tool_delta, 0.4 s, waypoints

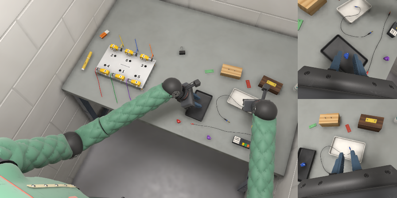R 373 1196 542, 5 82 57, 100 0 -8, 20. L 139 1243 571, 60 80 3, 6 -1 -100, 32. Camera 1298, -7 90 43, 100 8 0

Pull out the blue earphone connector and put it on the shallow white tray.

R500500499 L503501447501499500500
